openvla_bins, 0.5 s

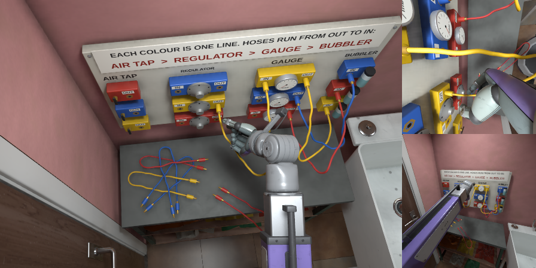R 79 -26 1009, -76 -44 48, 34 36 87, 11, tips 15 27 122, 15 68 123, 7 36 87, -9 31 78, -19 32 71. Base. Camera 1277, 0 -40 -92

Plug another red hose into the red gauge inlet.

129 142 111 143 129 86 0 130 140 124 130 115 125 128 127 124 128 127 124 128 128 125 128 128 128
